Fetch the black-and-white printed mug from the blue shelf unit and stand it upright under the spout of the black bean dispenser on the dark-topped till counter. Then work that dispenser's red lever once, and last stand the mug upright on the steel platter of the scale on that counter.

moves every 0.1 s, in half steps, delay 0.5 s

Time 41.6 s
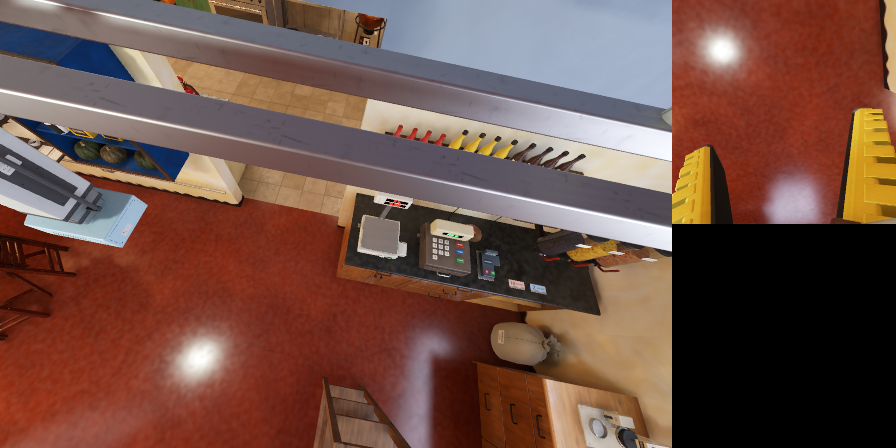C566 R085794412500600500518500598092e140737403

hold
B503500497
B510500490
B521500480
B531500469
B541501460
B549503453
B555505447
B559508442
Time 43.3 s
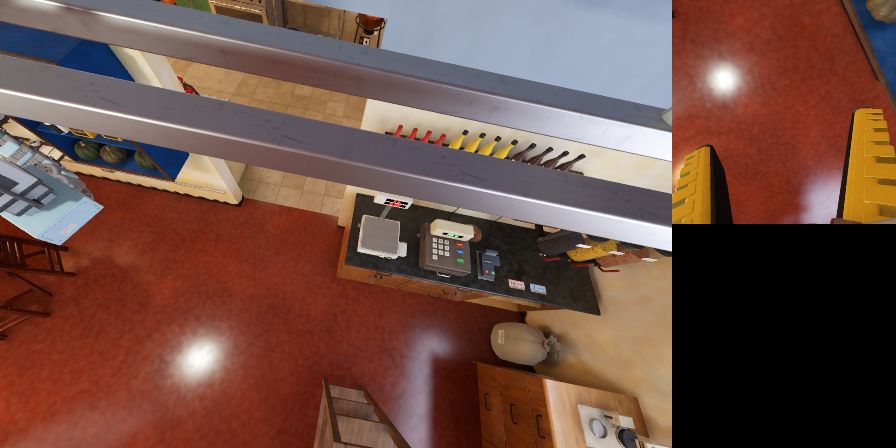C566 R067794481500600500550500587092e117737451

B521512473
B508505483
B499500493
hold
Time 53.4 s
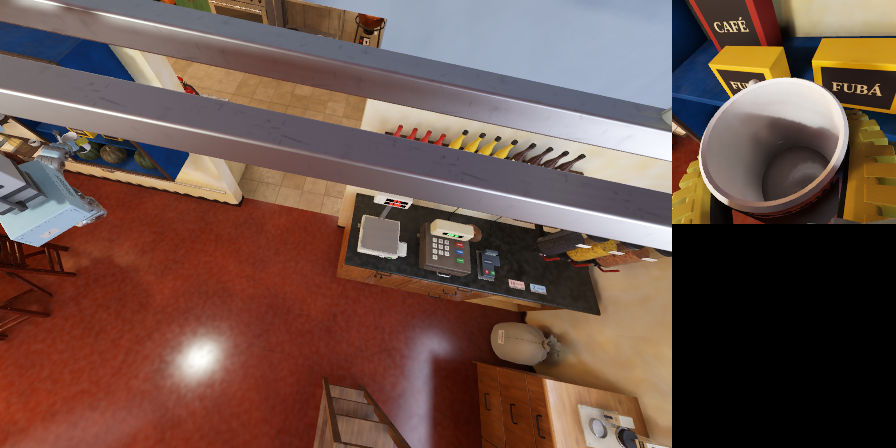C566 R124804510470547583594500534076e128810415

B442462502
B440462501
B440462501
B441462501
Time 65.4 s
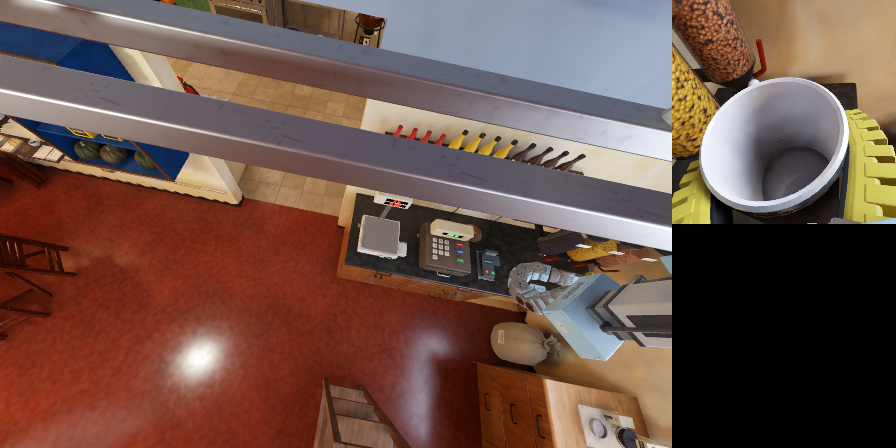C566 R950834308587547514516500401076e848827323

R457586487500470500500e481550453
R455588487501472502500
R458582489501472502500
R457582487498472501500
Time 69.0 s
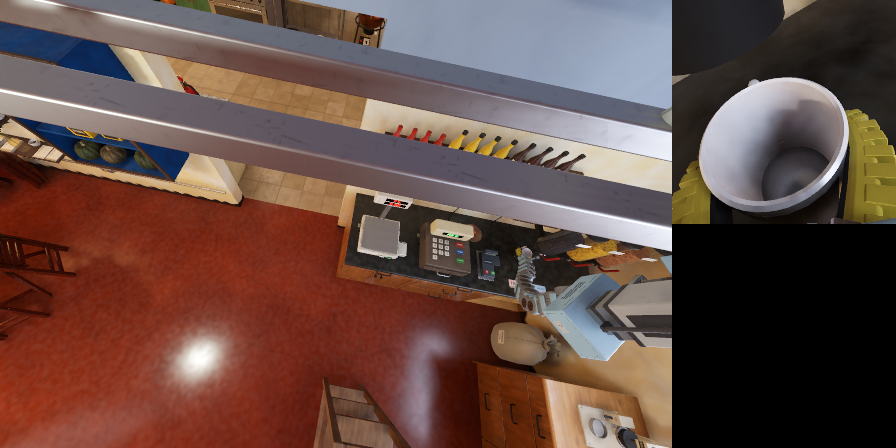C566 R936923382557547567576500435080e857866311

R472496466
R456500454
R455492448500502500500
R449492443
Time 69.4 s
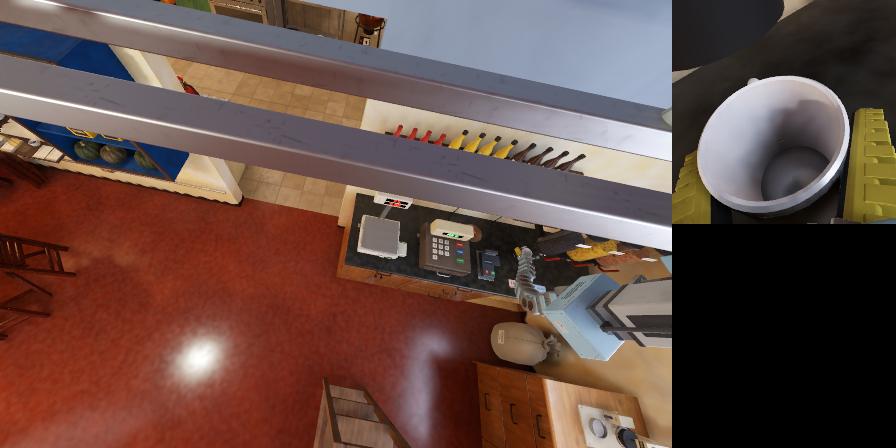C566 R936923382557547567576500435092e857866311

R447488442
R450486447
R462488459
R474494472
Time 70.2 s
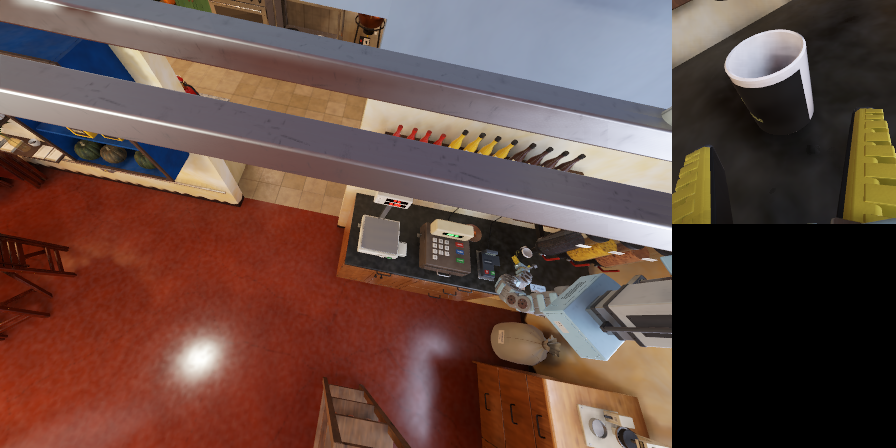C566 R919919362557548567576500435092e830868312

hold
R498482476500500500497
R496464449500500500491
R496452433
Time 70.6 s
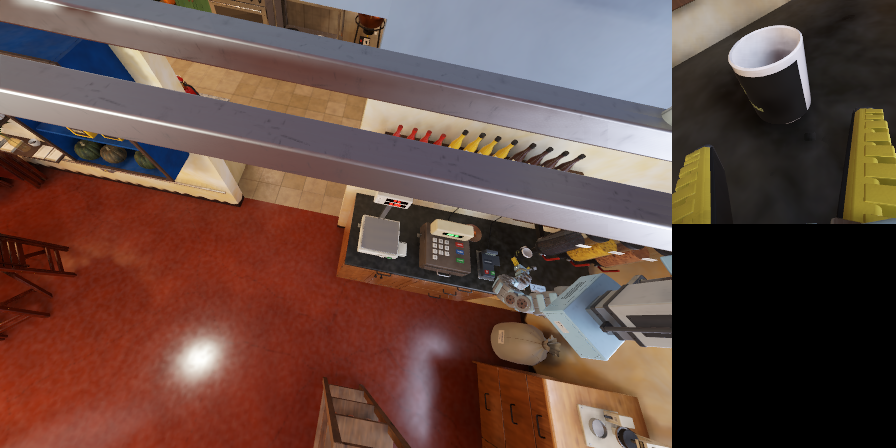C566 R917919359558547567576500435092e826869311

R499440430500498500491
R502428437500496500500
R503418449500494500489
R506410467502492499500
R510406483502492499488
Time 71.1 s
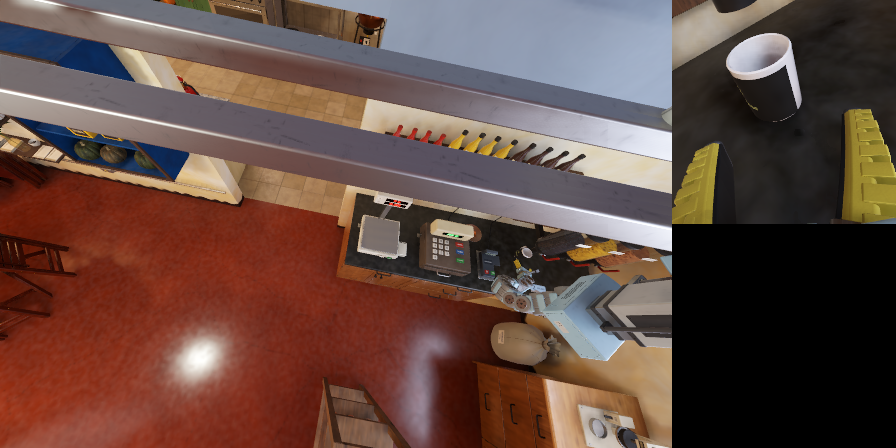C566 R916913352557547567576500435083e824867310

R514402496502492499500
R514402506502490499486e539458508
R519408516502490499500e545458513
R524420527500490500500
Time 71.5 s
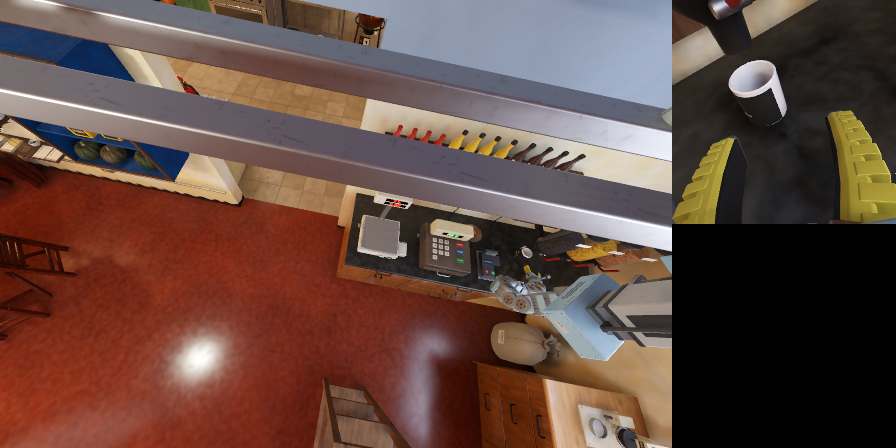C566 R916896339556548568578500437065e824862307

R530436535
R533452545502494499500
R530472548
R531480545
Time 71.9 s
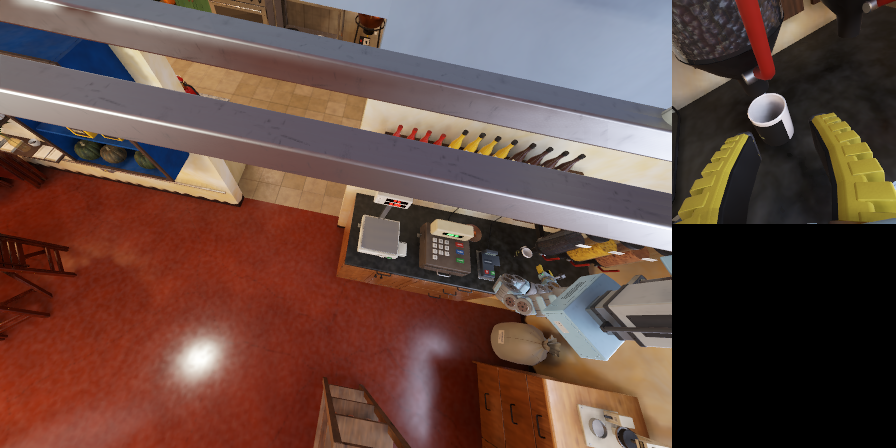C566 R919875339551547572581500442043e830853307

R526490541
R522494535
R514496521
hold
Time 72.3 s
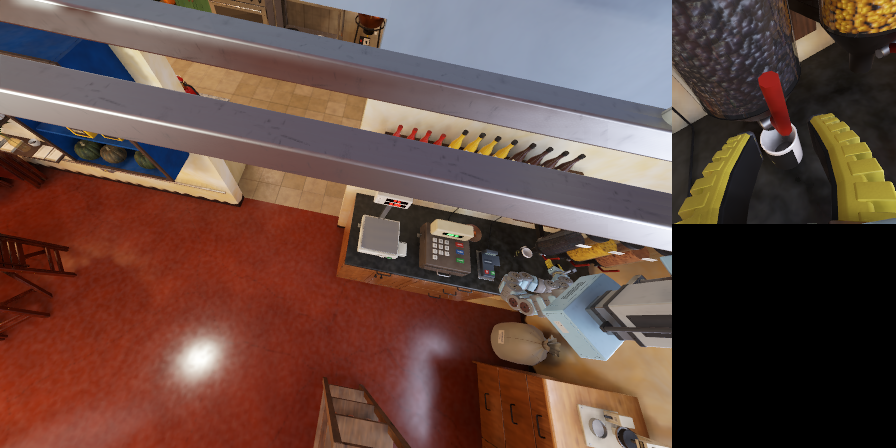C566 R925862347548547574584500446043e840847311

hold
R500500500500500500460
R500500500500500500460
R500500500500500500460
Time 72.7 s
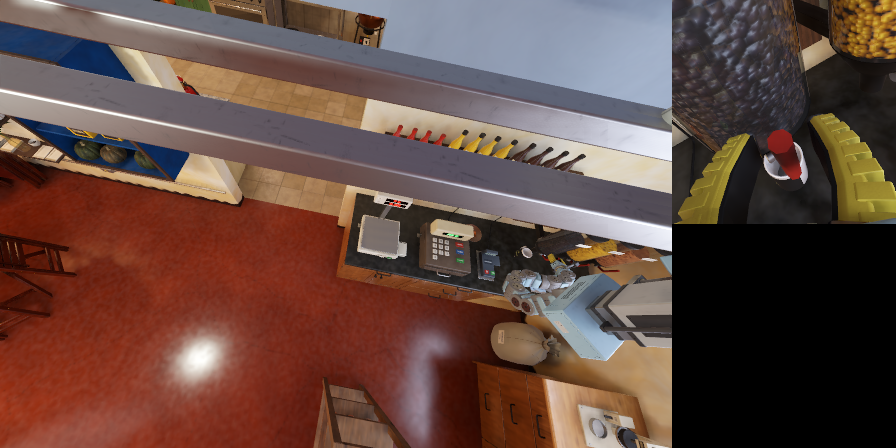C566 R931860356547547574584500446043e845845314

hold
hold
hold
hold
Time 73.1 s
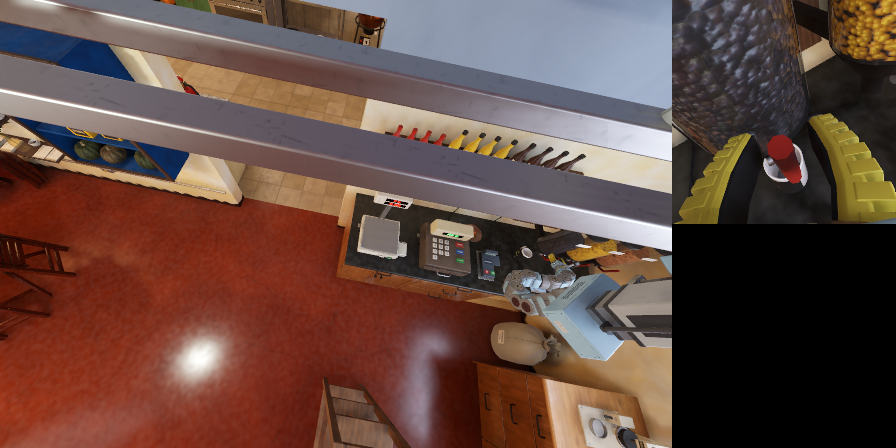C566 R931860356547547574584500446034e845844315

hold
R499506490508500498500
R497514480517500495500
R494524471522500496500
R493528469526500495500
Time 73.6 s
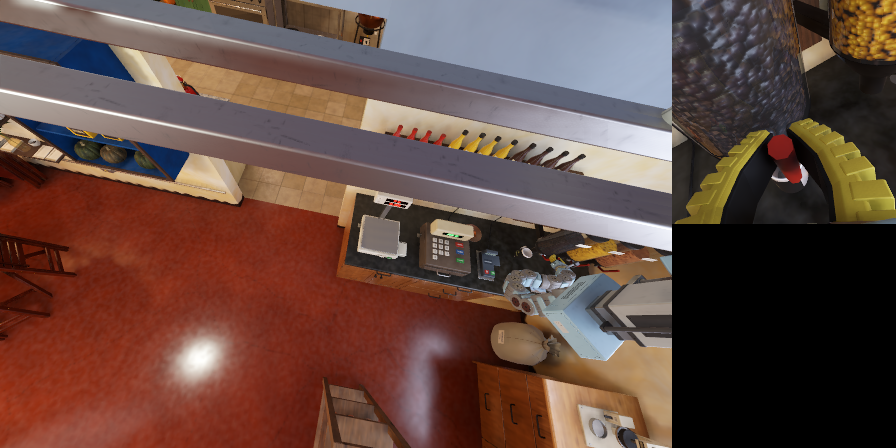C566 R931860356547547574584500446009e845844315

R493534467528500495500
R493538467529500494500
R494540471528502495500e497536480
R495542474526502495500e499536482
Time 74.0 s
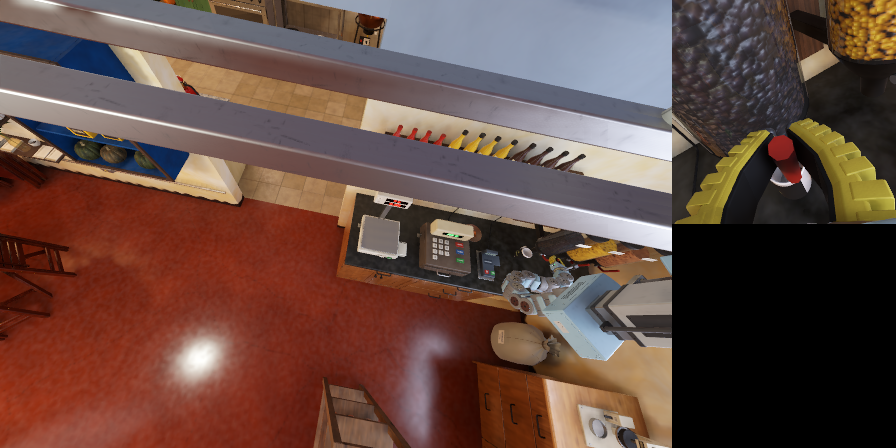C566 R931862354548539578584503447009e844846313

R495538481524500496500e501536481
R495536483518500497500
R497524488508500498500
R497520490500502500500
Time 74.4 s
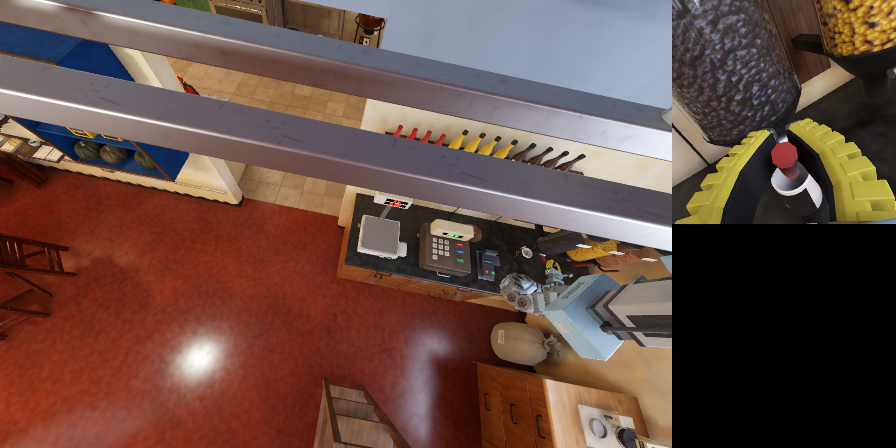C566 R930868348549518585585512449008e842853308

hold
hold
R497508497488500503500
R498498501478500504500
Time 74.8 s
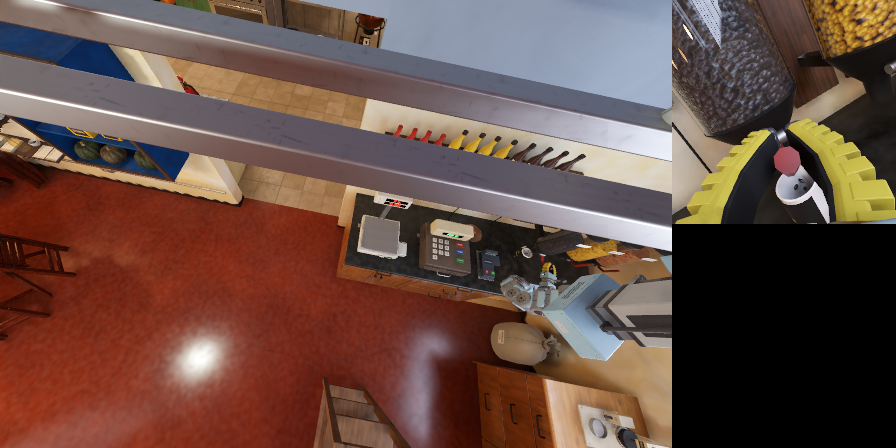C566 R929872345549501587585518451007e843860304

R500484506472500505500
R501478510471502506500
R502476514469502507500
R503476518469500507500
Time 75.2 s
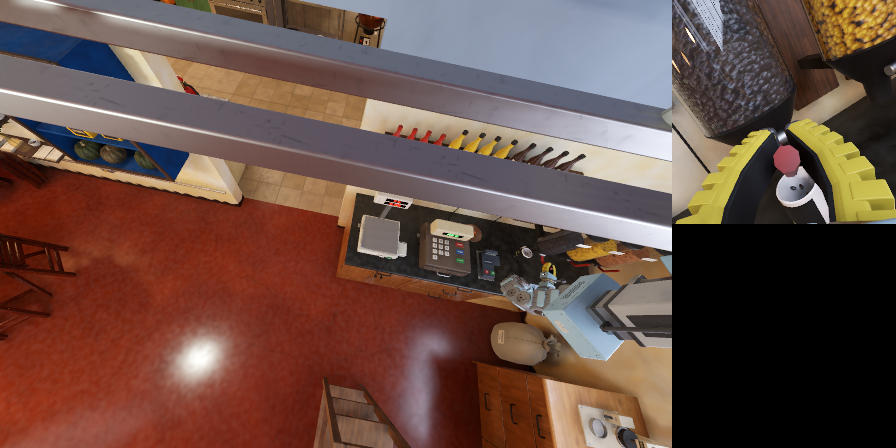C566 R929872345550501587585518451007e843861304

R501476520470500504500
R501480520471502506500
R501484520474502505500
R500488516478500504532
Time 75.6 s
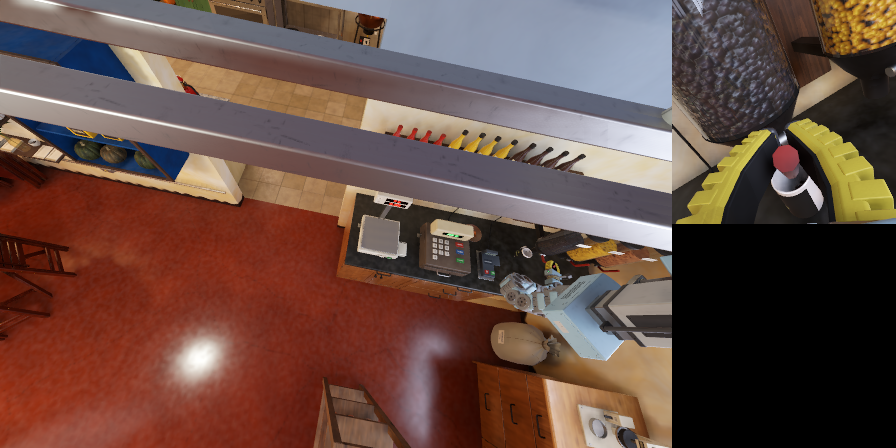C566 R930867348549521585585511448007e842854307

R500494506
R498498499496500501500
hold
hold
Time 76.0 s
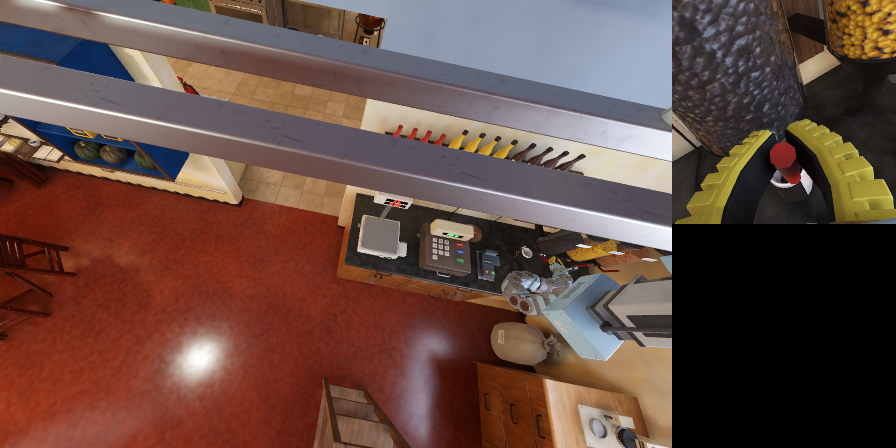C566 R931861354548541578584503446006e844847312

hold
hold
hold
R482506474500500500503
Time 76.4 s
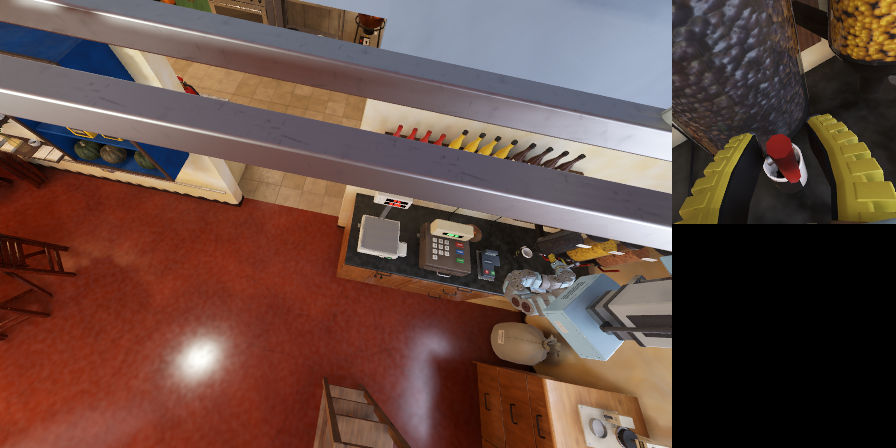C566 R931860356547547574584500446039e845844315

R465514447500500500511e471508483
R457532433500502500500
R457548435500504500512
R463572450500506500500
R476592473500506500511
R484602488501508502500
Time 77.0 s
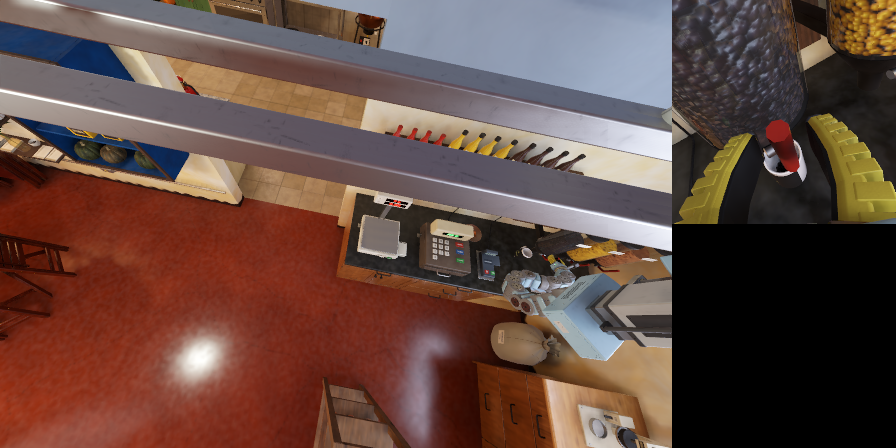C566 R928861351547547574584500446044e844845314

R492602492498510501511e470538496
R492604502498510501500
R493602512498510501508
R496596530498508501500
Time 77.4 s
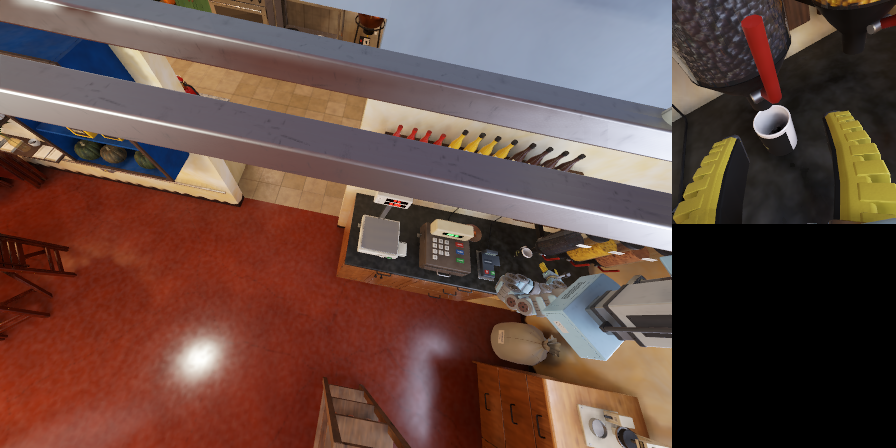C566 R920874340550547573583500444067e834851308

R497586551498506501500
R501570570498506501500
R501554581e506508529
R504536574
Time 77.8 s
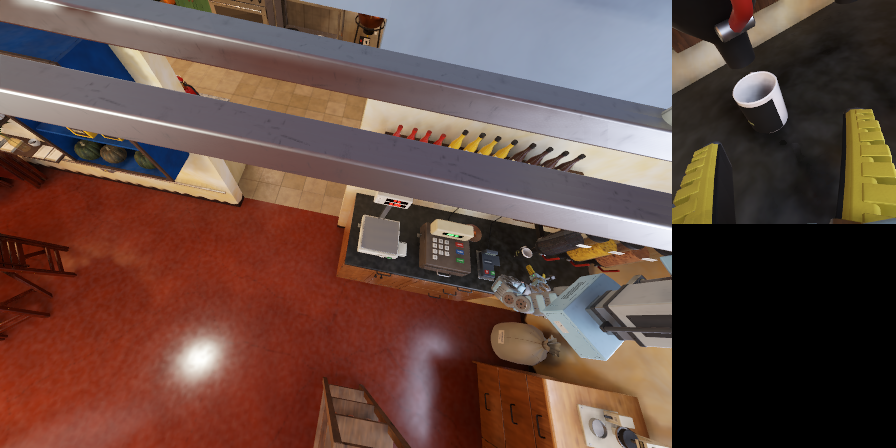C566 R918897339554547570579500438088e828860306

R503522555
R500512531
hold
hold
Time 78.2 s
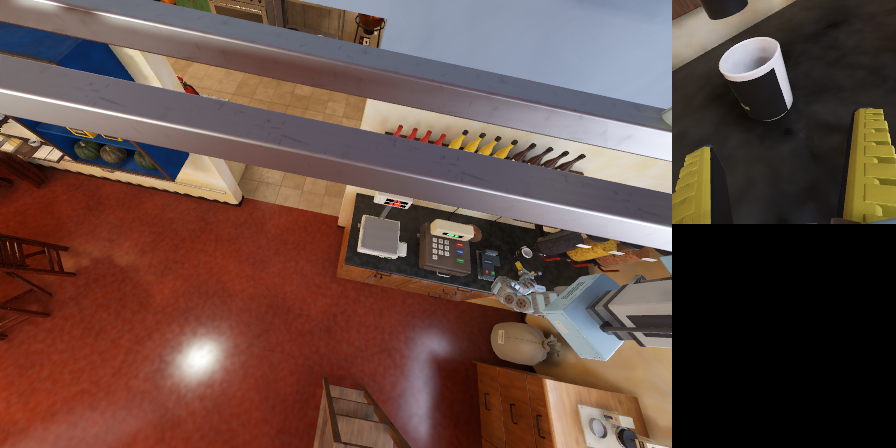C566 R918915352557547567576500435092e825868307

hold
R516504521
R533510539
R544508546
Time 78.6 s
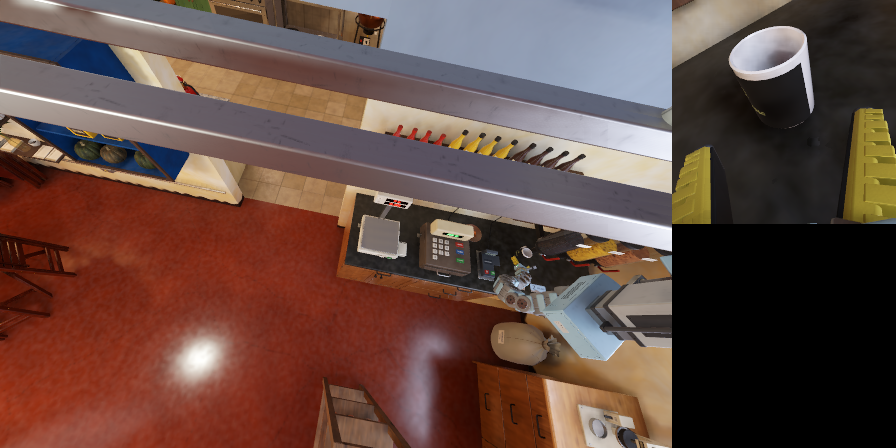C566 R918919362557547567576500435092e828869311

R540510547
R541508545
R536506540500500500500
R530504535
R527502532
